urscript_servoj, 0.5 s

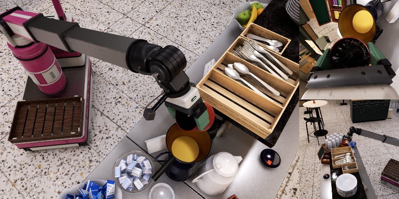R joints -43 112 327 350 0 -82 93, 829 835 384, 38 34 -86, -66 -55 -51, 91. Camera 1108 695 950, -53 5 -85, 10 99 0
servoj([-0.7543, 1.9615, 0.327, 0.350, -0.0085, -1.4263, 1.6270])
rq_move(7)

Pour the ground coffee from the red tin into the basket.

servoj([-0.7600, 1.9320, 0.344, 0.367, 0.0225, -1.3259, 1.7637])
rq_move(34)
